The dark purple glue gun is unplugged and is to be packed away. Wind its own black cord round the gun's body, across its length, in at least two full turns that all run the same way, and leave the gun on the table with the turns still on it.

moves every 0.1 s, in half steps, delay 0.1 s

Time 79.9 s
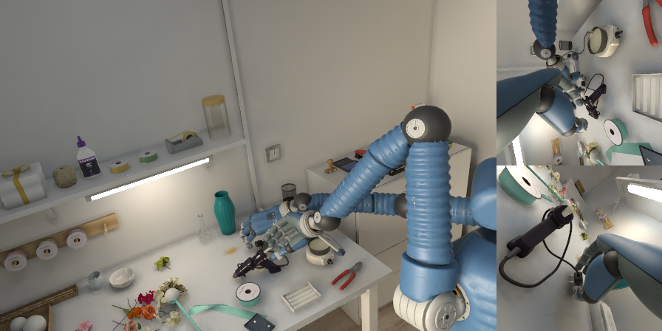C526 R473761593467587536406474479051t523537697i537613700m507613699r478613694e629709553 L494724528422563502487487402041t526459698i537392699m507392699r478392694e599590459

Rt508501501
Rt509501501
Rt504504501i500495500m500495500r500495500
Rt503505500
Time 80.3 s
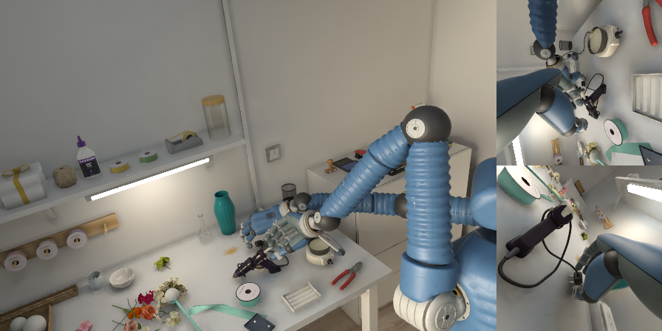C526 R473761593467587536406474479049t524537698i537612700m507612699r478613694e629709553 L494724528422563502487487402041t526459698i537392699m507392699r478392694e599590459

Rt502505500i500495500m500495500r500495500
Rt502505500i500495500m500495500r500495500
Ri500495500m500495500r500495500
Rt503504500i500495500m500495500r500495500
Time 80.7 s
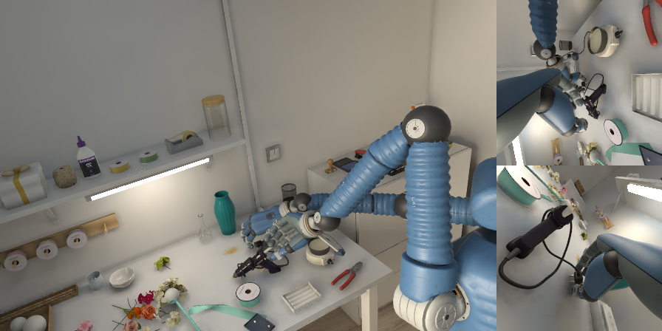C526 R472762593467587536406473479037t523543698i537605700m507605699r478605694e629709553 L494724528423563502487487402041t526459698i537392699m507392699r478392694e599590459

R505502497t503504500i500495500m500495500r500495500
Rt503504500i500495500m500495500r500495500
Rt503504500i500495500m500495500r500495500
Rt503499500i499500500m500495500r500495500
